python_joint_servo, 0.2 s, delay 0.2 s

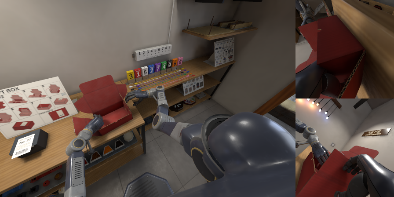R joints 8 49 37 34 55 -104 -104, 588 -153 928, 18 74 -65, 14 64 76, 58, tips 15 10 124, 21 82 125, 4 84 125, -12 84 121, -27 86 109. L joints 1 9 -5 85 47 -36 -123, 600 110 867, 88 15 -45, -17 98 -1, 0, tips 11 -40 122, 20 -52 124, 3 -53 126, -12 -54 121, -28 -50 109. Torso joints 612. Base. Head -28 46. Camera 100 -39 1475, 61 -32 -72, -47 -88 0
right.servo_j([0.148, 0.851, 0.648, 0.592, 0.965, -1.821, -1.822])
right.gripper.move(0.058)
right.move_thumb(0.015, 0.010, 0.124)
right.move_index(0.021, 0.082, 0.125)
right.move_middle(0.004, 0.084, 0.125)
right.move_ring(-0.012, 0.084, 0.121)
right.move_little(-0.027, 0.086, 0.109)
left.servo_j([0.019, 0.159, -0.085, 1.477, 0.812, -0.622, -2.143])
left.gripper.move(0.000)
left.move_thumb(0.011, -0.040, 0.122)
left.move_index(0.020, -0.052, 0.124)
left.move_middle(0.003, -0.053, 0.126)
left.move_ring(-0.012, -0.054, 0.121)
left.move_little(-0.028, -0.050, 0.109)
torso.move(0.612)
base.move(0.000, 0.000, 0.000)
head.move(-0.485, 0.803)

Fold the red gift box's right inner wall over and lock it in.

right.servo_j([0.037, 0.845, 0.583, 0.662, 0.912, -1.729, -1.845])
right.gripper.move(0.054)
right.move_thumb(0.015, 0.011, 0.125)
left.servo_j([0.023, 0.150, -0.091, 1.429, 0.894, -0.575, -2.256])
left.move_thumb(0.019, -0.068, 0.108)
left.move_index(0.020, -0.037, 0.117)
left.move_middle(0.004, -0.043, 0.121)
left.move_ring(-0.012, -0.050, 0.119)
left.move_little(-0.028, -0.051, 0.109)
torso.move(0.611)
